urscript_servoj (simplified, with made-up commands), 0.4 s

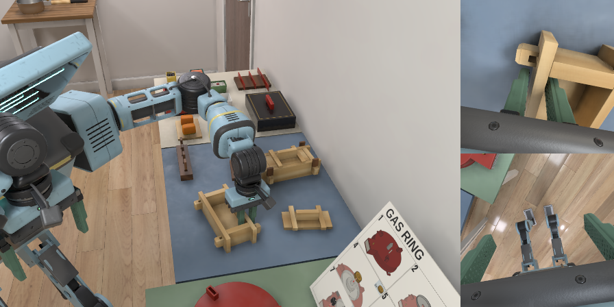R joints 144 19 -69 93 -64 115 -97, 426 -68 350, 0 0 -100, 0 -100 0, 110. L joints -48 111 70 101 93 -80 1, 494 420 37, -1 -1 -100, -51 -86 1, 21. Torso joints 348. Base. Camera 930 -270 878, -46 65 -60, 82 58 0
right: servoj([2.5166, 0.3360, -1.2102, 1.6192, -1.1253, 2.0116, -1.6863])
right: rq_move(0)
left: servoj([-0.8365, 1.9437, 1.2293, 1.7567, 1.6166, -1.3989, 0.0093])
left: rq_move(206)
set_torso([0.348])
set_base([0.000, 0.000, 0.0000])

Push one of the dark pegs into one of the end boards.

left: servoj([-0.8177, 1.9399, 1.2333, 1.7599, 1.6271, -1.4168, 0.0105])
left: rq_move(185)
set_base([0.000, 0.000, 0.0001])
